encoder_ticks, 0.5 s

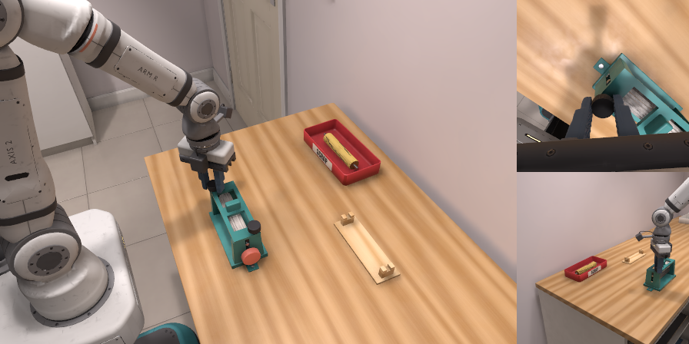R joints -13 6 133 0 40 150, 401 77 103, 0 0 -100, 68 -73 0, 25. Torso joints 421. Base. Camera 258 -594 750, 26 69 -68, 91 -41 -7
1904,2120,3567,2048,2505,3750,25,421,0,0,2048

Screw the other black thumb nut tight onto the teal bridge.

1904,2120,3567,2048,2505,3872,0,421,0,0,2048
